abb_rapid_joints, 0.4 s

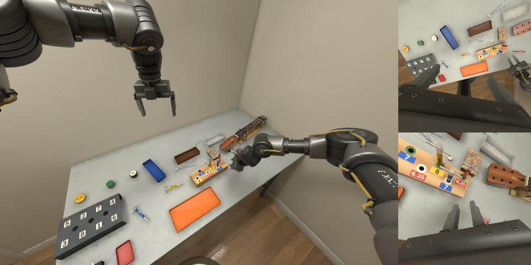R joints 79 34 -109 97 -42 -32 73, 604 -207 119, 48 13 -87, 83 -38 40, 25. L joints 129 8 -124 75 -74 44 152, 586 148 477, 0 0 -100, 0 -100 0, 110. Torso joints 855. Base. Camera 135 -2 760, 76 -2 -65, -2 -100 0
T_ROB_R: MoveAbsJ [79.4,34.1,-109.4,96.8,-42.2,-31.9,73.3], vmax, fine, tool0;
T_ROB_R: g_MoveTo 25.4;
T_ROB_L: MoveAbsJ [129.0,8.1,-124.1,75.4,-74.4,44.0,151.6], vmax, fine, tool0;
T_ROB_L: g_MoveTo 110.0;
Set_torso [855.1];
Set_base [0.0,0.0,0.0];

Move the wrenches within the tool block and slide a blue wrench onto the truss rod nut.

T_ROB_R: MoveAbsJ [70.4,39.8,-107.6,100.4,-17.3,-37.3,64.9], vmax, fine, tool0;
